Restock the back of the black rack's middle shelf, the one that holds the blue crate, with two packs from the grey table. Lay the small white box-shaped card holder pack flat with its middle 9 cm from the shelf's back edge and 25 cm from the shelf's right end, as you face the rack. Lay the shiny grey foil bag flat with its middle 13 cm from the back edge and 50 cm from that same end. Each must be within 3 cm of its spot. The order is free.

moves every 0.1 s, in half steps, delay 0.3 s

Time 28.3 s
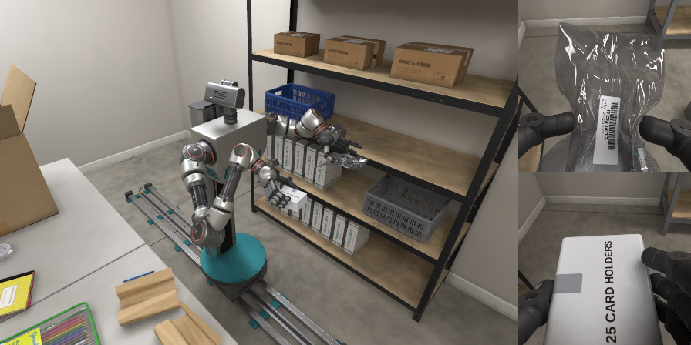C532 R539675487573547451445499417071t500454645i523538646m500542647r477542647e455703466 L599666542555553436422505438046t500535630i523399630m500472631r477398630e608684634

B573481584
B570476584
B567471583
B564468582
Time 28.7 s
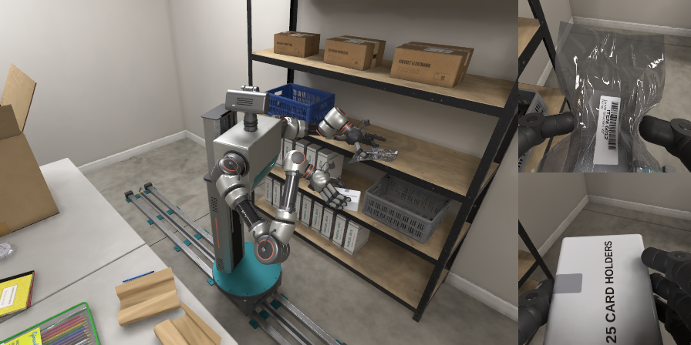C532 R590675486583547471468499405071t500454645i523538646m500542647r477542647e515703446 L635666555570553452441505420046t500535630i523399630m500472631r477398630e620684647

B560466582
B556463581
B551461579
B546460577
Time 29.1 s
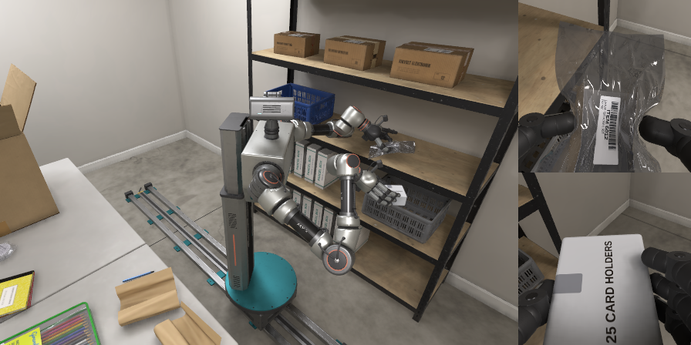C532 R633675493588547493492499400071t500454645i523538646m500542647r477542647e572703435 L659666570580553471463505407046t500535630i523399630m500472631r477398630e622684657

B541460576
B536461574
B531462572
B527463570
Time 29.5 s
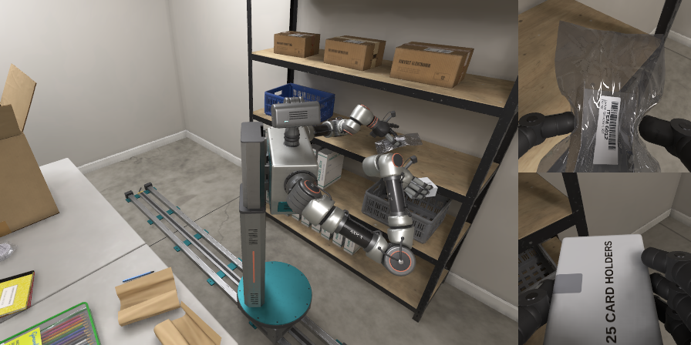C532 R665675505587547514517499401071t500454645i523538646m500542647r477542647e620703435 L672666586584553491486505401046t500535630i523399630m500472631r477398630e616684662

B523464567
B519466564
B516469562
B513471559
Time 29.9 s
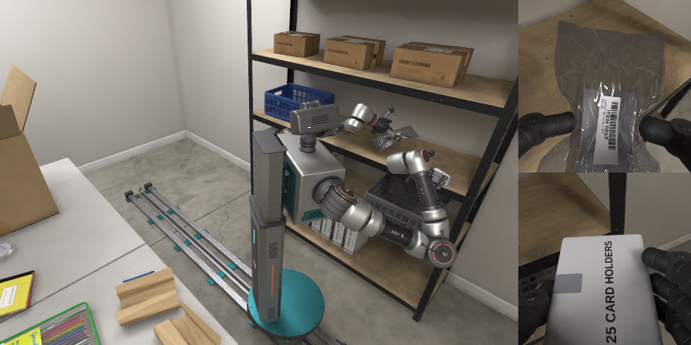C532 R685675521582547533538499407071t500454645i523538646m500542647r477542647e657703443 L673666602584553510508505400046t500535630i523399630m500472631r477398630e603684663

B510474556
B508477553
B506479550
B504481546
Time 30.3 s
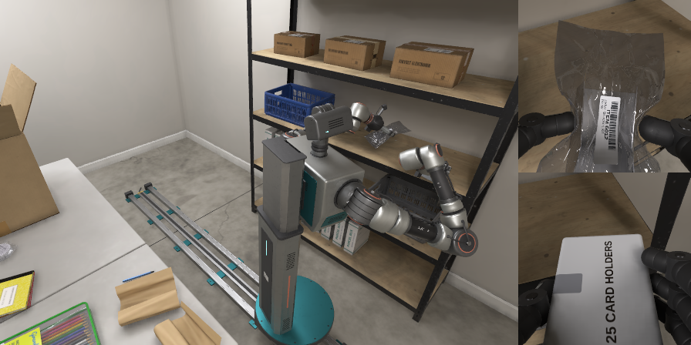C532 R694675536574547548554499416071t500454645i523538646m500542647r477542647e682703455 L667666614581553525526505404046t500535630i523399630m500472631r477398630e587684661

B503484543
B503487539
B502488536
B501490532
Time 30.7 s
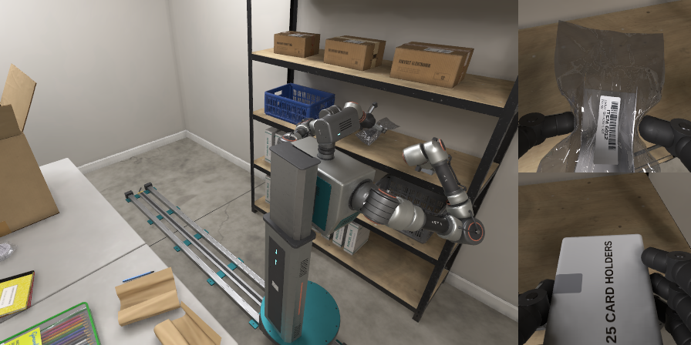C532 R695675550566547558566499425071t500454645i523538646m500542647r477542647e697703469 L657666623577553537540505409046t500535630i523399630m500472631r477398630e571684658

B501492528
B500494524
B500495520
B500496516
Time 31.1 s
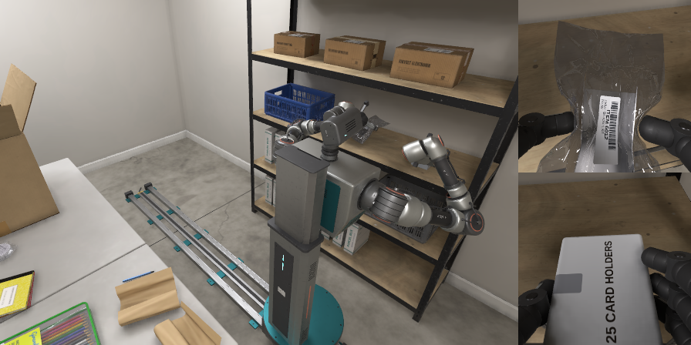C532 R693675561560547565574499432071t500454645i523538646m500542647r477542647e704703481 L648666629572553545550505413046t500535630i523399630m500472631r477398630e558684655

B500497512
B500498507
B500499503
hold
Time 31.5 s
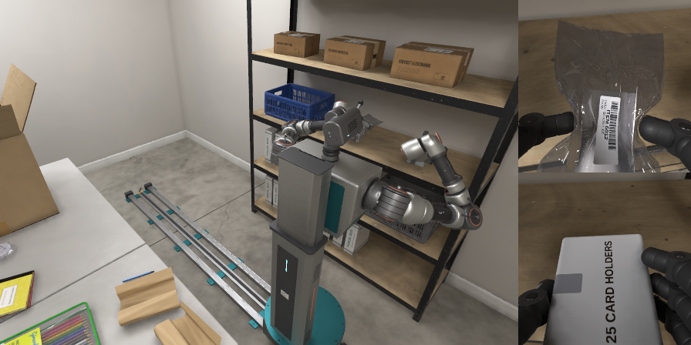C532 R691675567556547568577499437071t500454645i523538646m500542647r477542647e707703488 L642666633569553549555505416046t500535630i523399630m500472631r477398630e550683652

hold
hold
hold
hold
hold
